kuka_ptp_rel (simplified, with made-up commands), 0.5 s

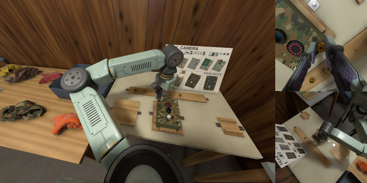R joints -53 102 72 121 70 99 154, 606 -68 84, 0 0 -100, 72 70 0, 18. Torso joints 618. Base. Camera 236 12 490, 69 10 -71, 15 -99 0

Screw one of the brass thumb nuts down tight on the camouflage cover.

PTP_REL {A1 -2.04, A2 7.20, A3 3.60, A4 -0.06, A5 -3.96, A6 -6.78, A7 -54.04}
GRIP(33.5)
